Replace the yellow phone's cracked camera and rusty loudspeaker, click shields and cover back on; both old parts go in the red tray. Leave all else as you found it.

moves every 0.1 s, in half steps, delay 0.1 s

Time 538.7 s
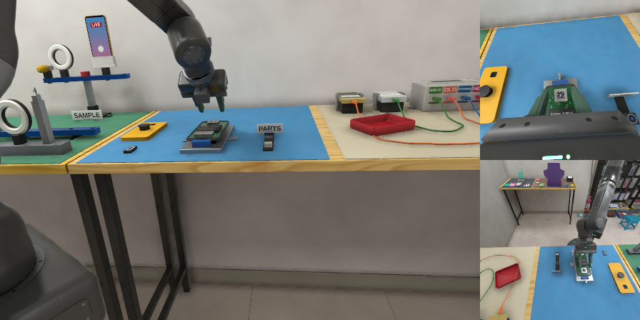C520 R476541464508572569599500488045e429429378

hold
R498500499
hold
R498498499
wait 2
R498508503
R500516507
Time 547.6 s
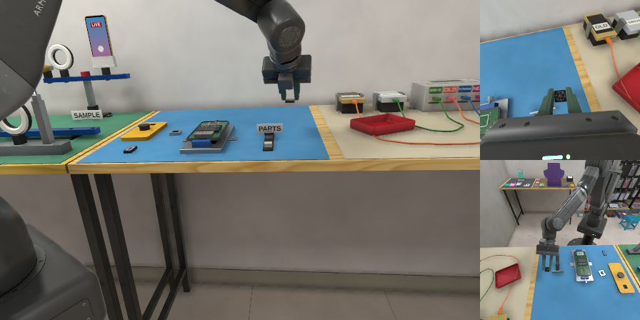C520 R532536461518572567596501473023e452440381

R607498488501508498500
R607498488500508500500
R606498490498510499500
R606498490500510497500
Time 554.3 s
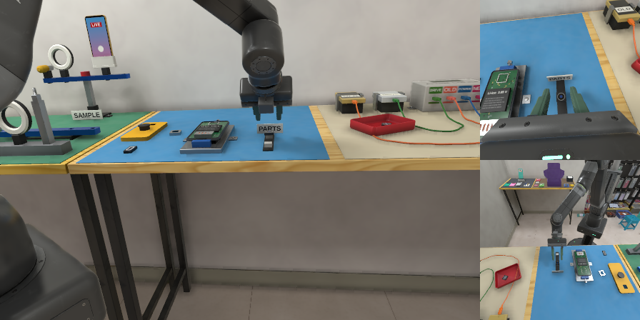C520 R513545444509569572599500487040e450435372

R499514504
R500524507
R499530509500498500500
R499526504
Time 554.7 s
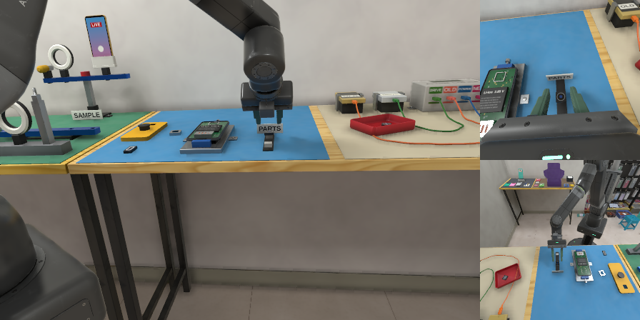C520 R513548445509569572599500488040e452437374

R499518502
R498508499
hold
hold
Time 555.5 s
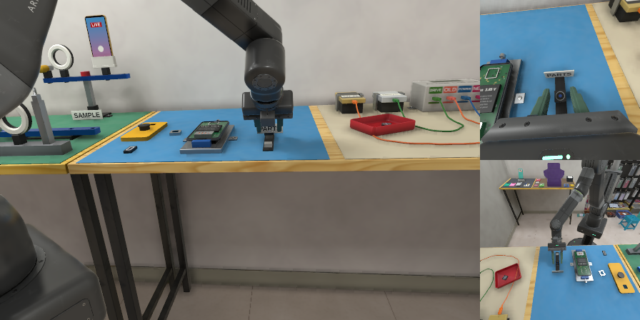C520 R513553446508570571599500489040e455439376

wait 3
R498500499500500500495
hold
hold
R498490499
R497478500
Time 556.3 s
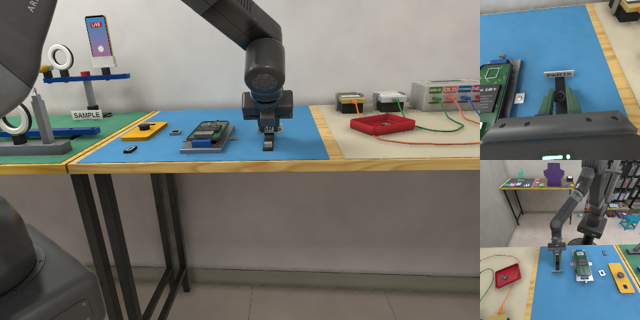C520 R513553446508570571599500489023e455439376

R489456505
R476444512
R450454525
R428474539
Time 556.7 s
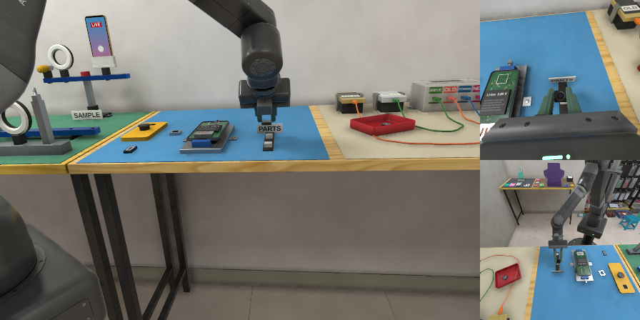C520 R511545447508570571599500489023e449435374

R416488545
R414496544500502500500
R414498544
R417500544
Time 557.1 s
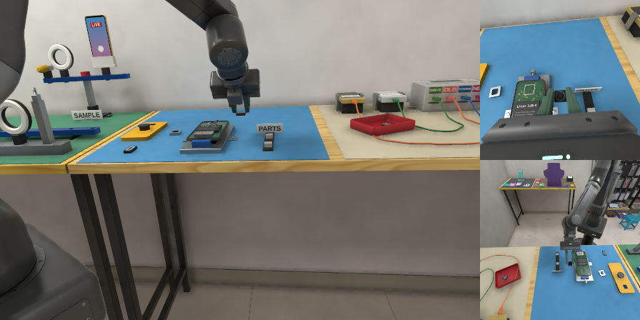C520 R496541455509570571599500488023e438431376

R427508536
R443516528
R467520515
R489520505
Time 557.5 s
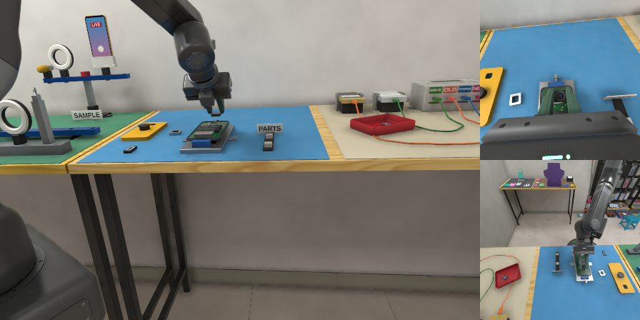C520 R478543465509570571599500487023e431430380

R498512499
hold
R500498497
hold
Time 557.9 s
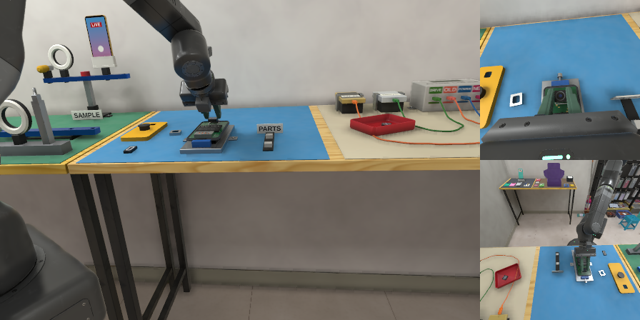C520 R477546466509570571599500488023e432431381

hold
R498504499
R498510499
R500512500
R501510498
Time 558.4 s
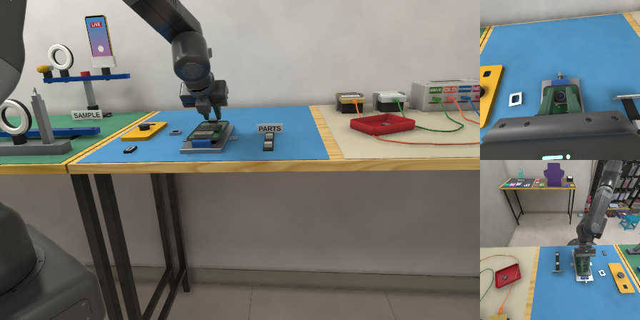C520 R476547466509570571599500488023e432432382

R500506497
hold
hold
R498504499
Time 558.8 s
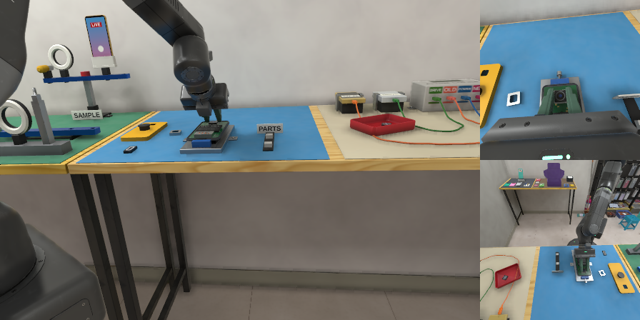C520 R477549466509570571599500488023e433432383

R498508499
R498512499
R498516499
hold
hold
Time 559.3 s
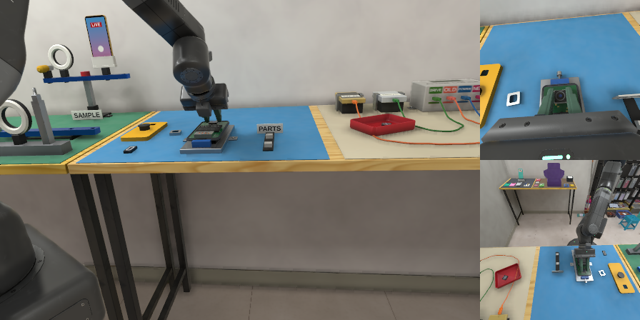C520 R477549466509569572599500488023e434432383

R498512499497500500507
R498508499499500502510
R498504499
R498500499500500500513
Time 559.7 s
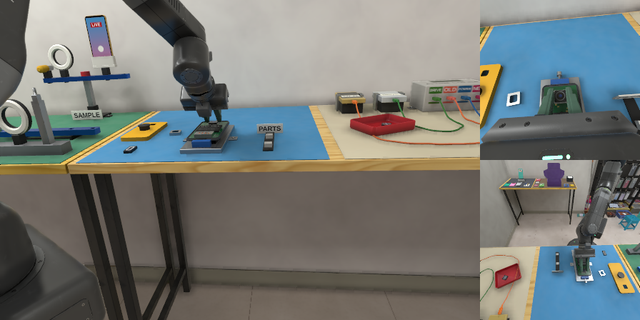C520 R477549466509569572599500488023e434432383

hold
R500496497
R500486497
R499474494498500499505
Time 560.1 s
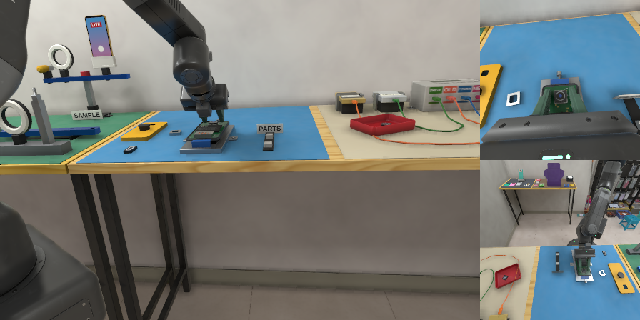C520 R477549466509569572599500488036e434432383

R494466474497500500500
R491464447497500500508
R490476419494500501500
R487492402492500501507
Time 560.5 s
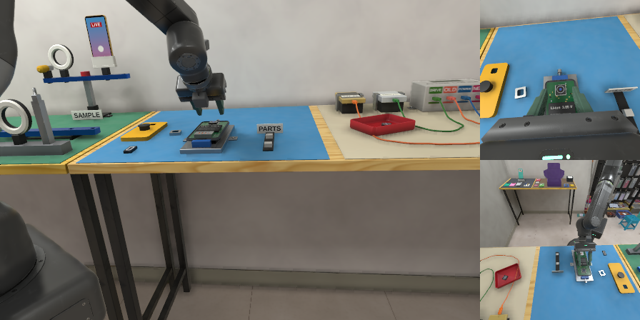C520 R476542458509570571599500488049e429428376

R487500405
R489500416494500501500
R492500440494500501500
R494500464
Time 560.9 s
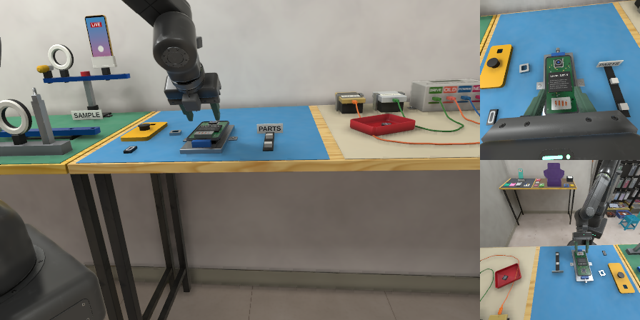C520 R473541438509574567599500487056e425423364

R497500483
R499500494499500502503
hold
hold
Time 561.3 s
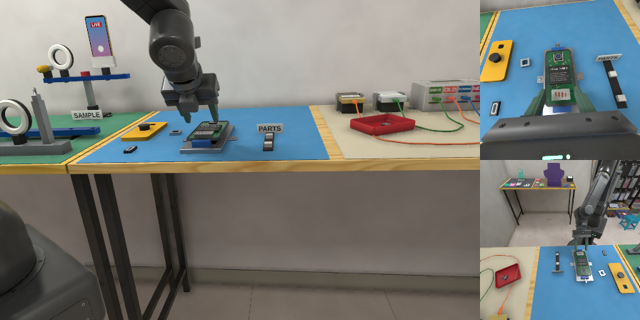C520 R473541435508574567599501488056e424422361

hold
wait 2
R499508504
R500518507
R499526509
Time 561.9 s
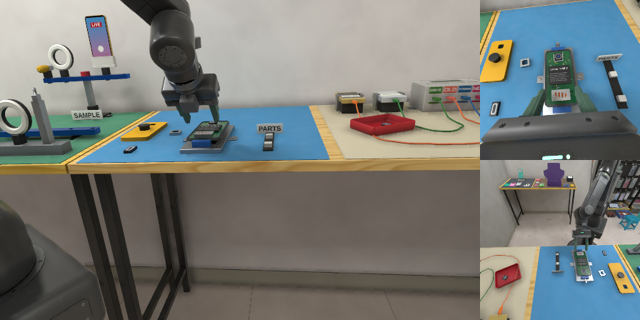C520 R473542436508574567599501488059e424422362

R500528507
R500526503
R500520500500502500500
R498510499
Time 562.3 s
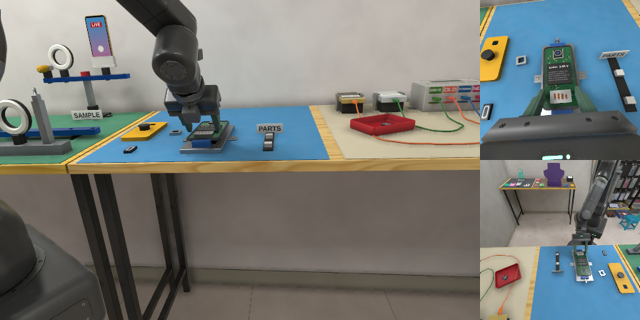C520 R473548437508574566599500488059e429425367

hold
hold
R498498499500500500481
hold
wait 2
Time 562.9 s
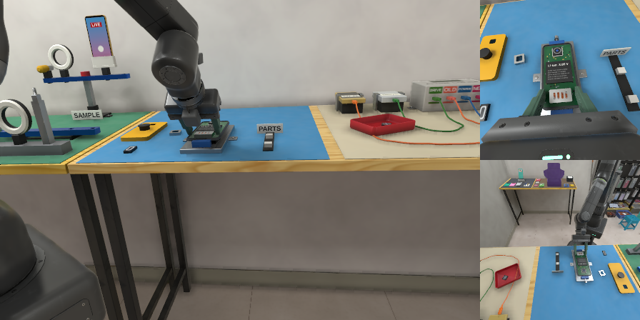C520 R473550437508574566599501487059e430425368

hold
hold
hold
R498500499501500498493
R498500499501500498504
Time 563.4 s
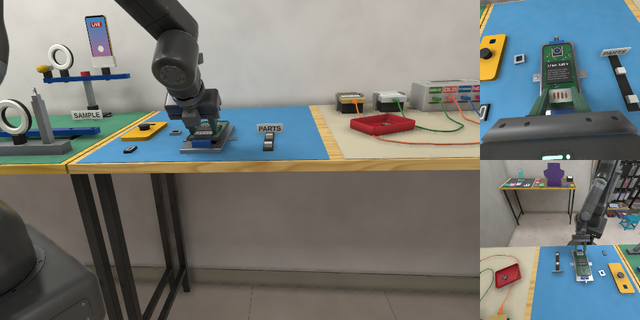C520 R473550437509574566599501487044e430425368

hold
hold
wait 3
R498490499
R497478500500498500500
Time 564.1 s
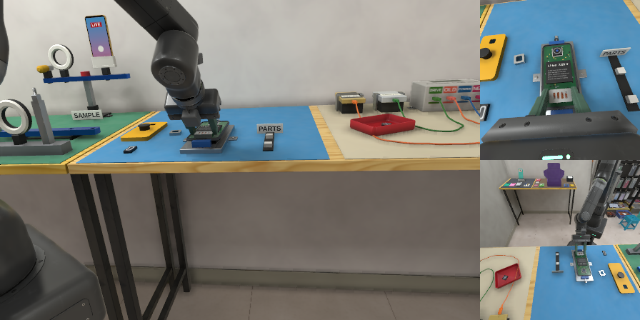C520 R473550437509574566599500487044e430425368

R487462505500496500500
R472460512500492500500
R443472528500482500500
R416490541500472500500
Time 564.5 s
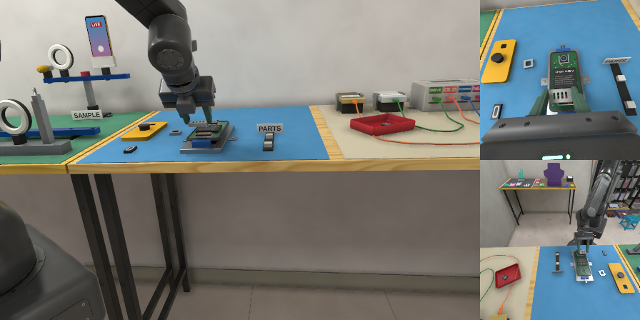C520 R468542440505574567600500492044e424423364

R405498547500468500500
R406504546500468500500
R422526537502474501500
R443548525502480501500
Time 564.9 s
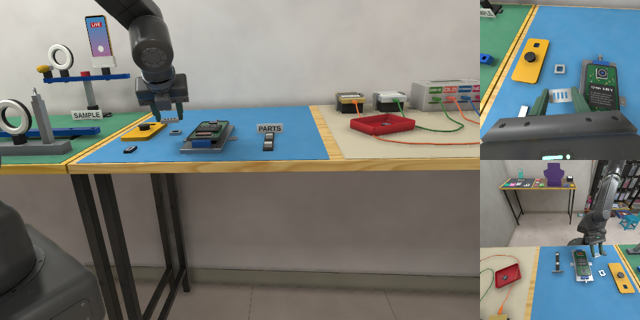C520 R448543450490575566599500515044e419423367

R471556513
R490552503
R500538497
R502522497500500500514
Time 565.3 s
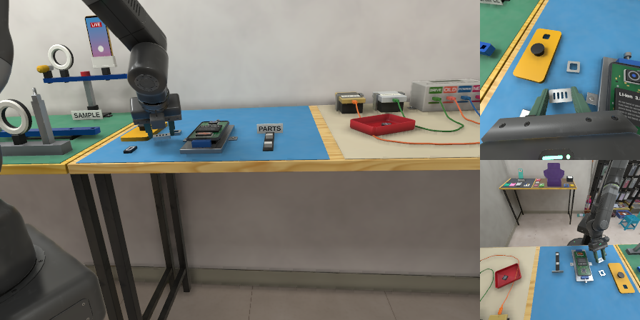C520 R443555453486574565598500521044e424427378

R500510497
hold
hold
hold
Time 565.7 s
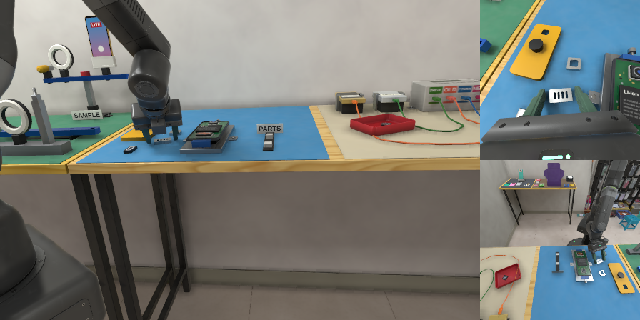C520 R443557452486574565598500521058e426429380

R501498498
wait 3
R498488499
R500474497
R505454494
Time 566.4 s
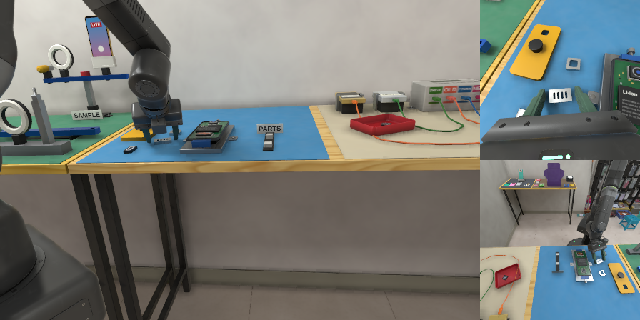C520 R443556452486574565598500521058e425428379

R515440489500504500497
R541442478500514500500
R566454463500524500500
R581474452500528500500
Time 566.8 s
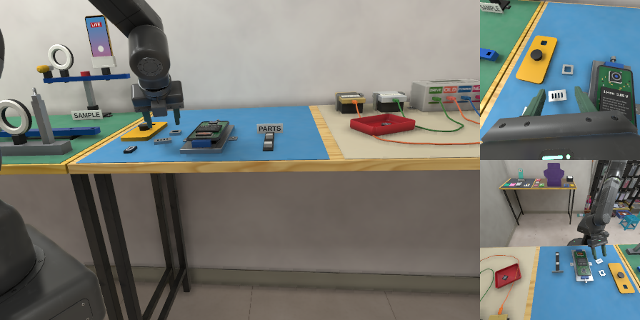C520 R447545450489574566599500517058e420423369

R585490450500528500500
R579498456500526500497
R567498462500524497500
R545498471500518497500
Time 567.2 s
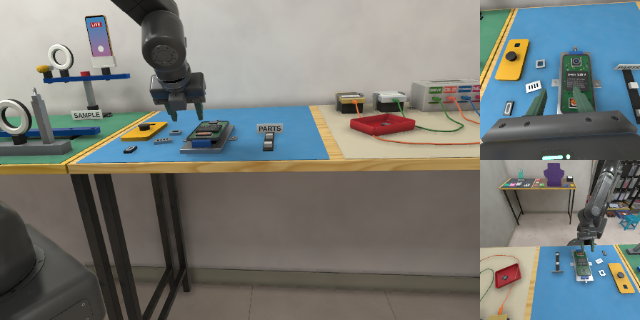C520 R465541440502574567600501496052e422422363

R527500483500510500500
R513500492
hold
hold
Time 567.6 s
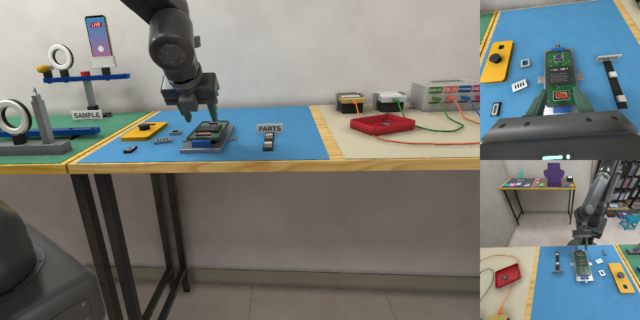C520 R473541435508574567599501487052e423422361

R498506503
R500516507
R501526508
R500530507
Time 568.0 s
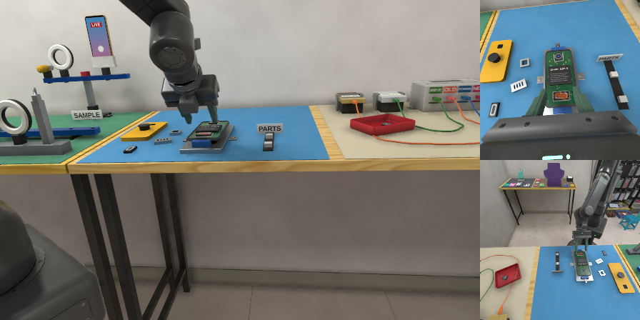C520 R473543436508574566599500487052e425423363

R499526504
R499518502
R498510499
hold
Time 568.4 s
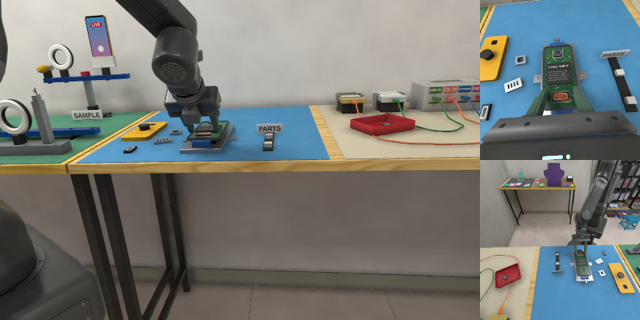C520 R473549438508574566599500487052e429425367

hold
R498498499500500500481
hold
hold
hold
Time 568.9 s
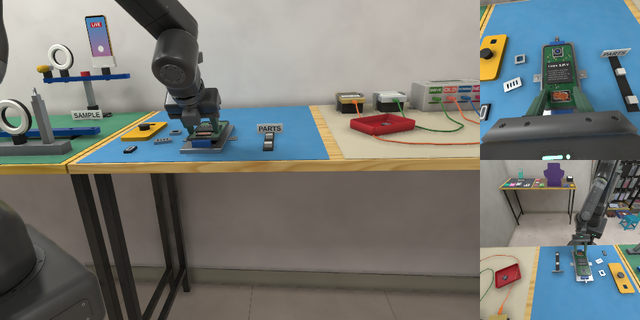C520 R473549437508574566599500487052e429425367

hold
hold
R498498499500500500495
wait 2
R498490499
R498476499
R501456498
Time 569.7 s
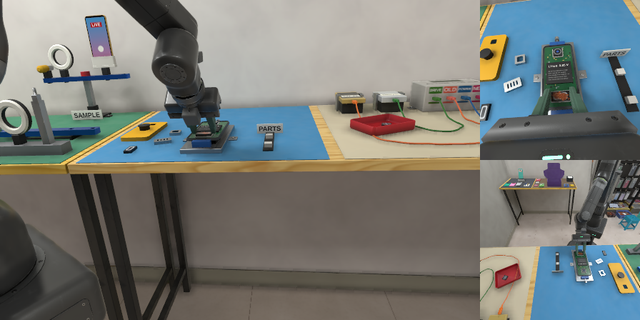C520 R473548437508574566599500487037e429425367

R510444500500502500500
R543452506500506500500
R578468512501508498500
R597486513500510500500
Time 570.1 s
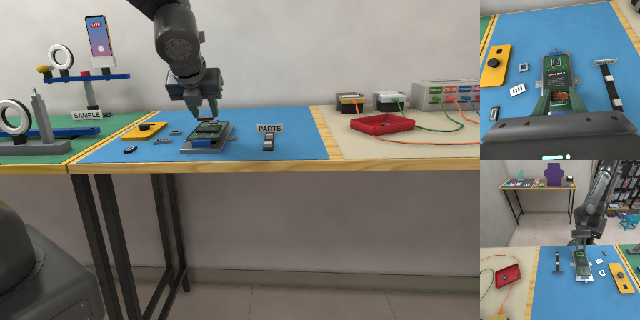C520 R475539438509574566599500486037e424422362

R603496515500512500500
R604500513501512498500
R604500513500512497500
R601498513500512500500
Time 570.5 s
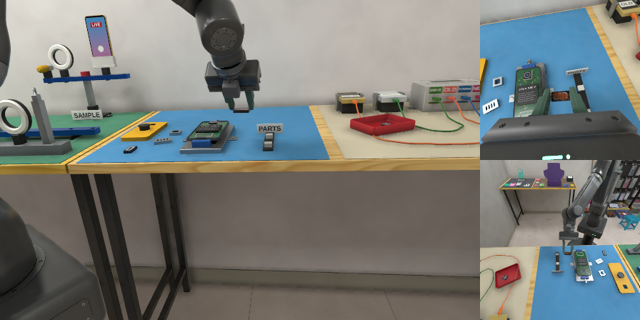C520 R500537441515574565597501478037e434426367

R601498514500512500500
R602498512501512498500
R602498512501512498500
R601498513501512498500
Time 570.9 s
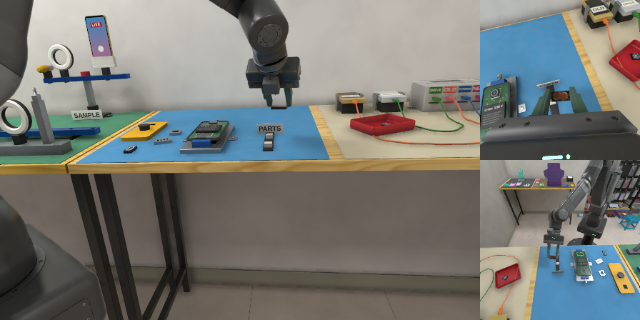C520 R523537444520575564595501469037e447433373

R601498513501512498500
R601498513500512497500
R601498513498512499500
R601496513500512500500
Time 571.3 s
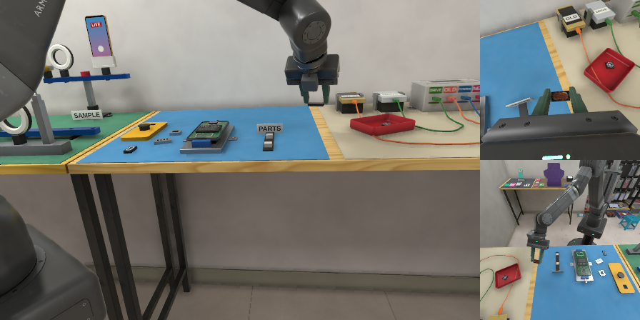C520 R546537447526575561592500461037e459443378

R602496512501512498500
R601498513501512498500
R597502513501512498500
R583514511501510498500
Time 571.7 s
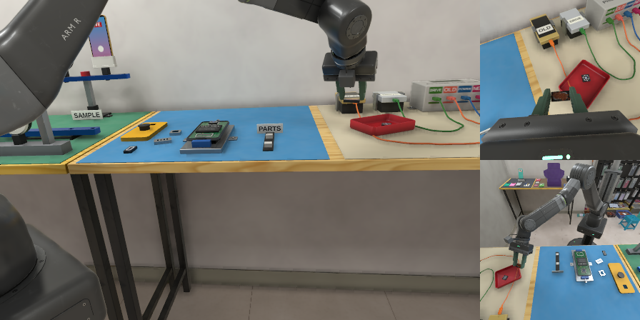C520 R569537450531575559588501453037e471456382

R563526508501508498500
R534528504
R509524501
R498512499
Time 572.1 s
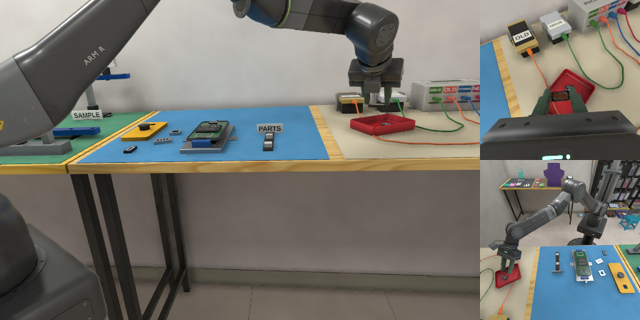C520 R584541452534575557585501448037e481469386

hold
hold
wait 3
R496496499
hold
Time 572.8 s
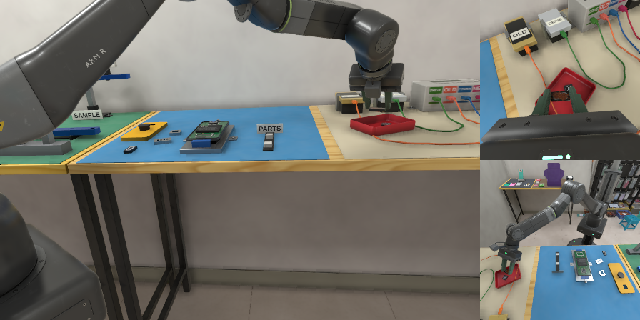C520 R584544452535574557585500448037e481470386

hold
R497498500
hold
R497500500
R496510499
R496522499
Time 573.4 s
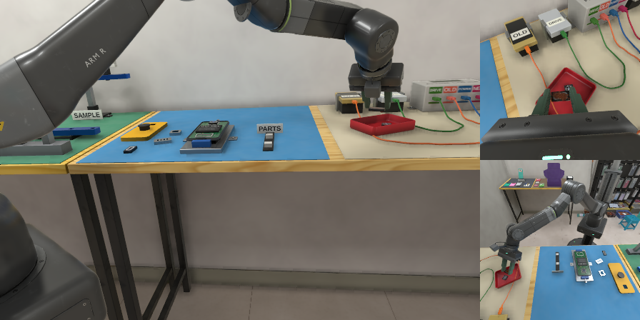C520 R584544452535574557585500448037e481470386

R497538500
R497546500
R497538500
R497522498500500500510
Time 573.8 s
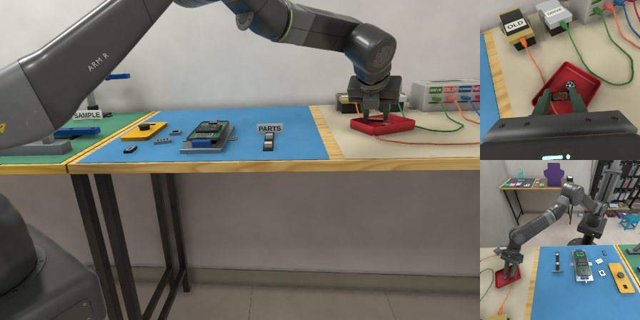C520 R584551452535574557585500448037e482473387

R497508498
hold
hold
R497498500
